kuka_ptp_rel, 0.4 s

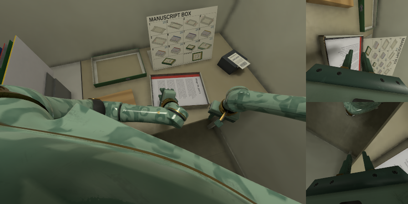R joints 79 28 -123 91 91 -61 91, 410 -164 868, 0 -1 -100, 3 100 -1, 32. L joints 25 13 -72 96 20 -133 41, 410 122 920, 66 49 -57, 61 9 79, 25. Torso joints 460. Base. Camera 89 27 1477, 41 18 -89, 41 -91 0

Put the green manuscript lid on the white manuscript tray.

R: PTP_REL {A1 2.99, A2 3.85, A3 0.09, A4 9.93, A5 -11.43, A6 0.88, A7 9.26}
L: PTP_REL {A1 -2.12, A2 0.64, A3 6.86, A4 8.28, A5 4.09, A6 -5.49, A7 -3.40}
SET_base({forward 0.0, left -0.5, turn_left 0.04})
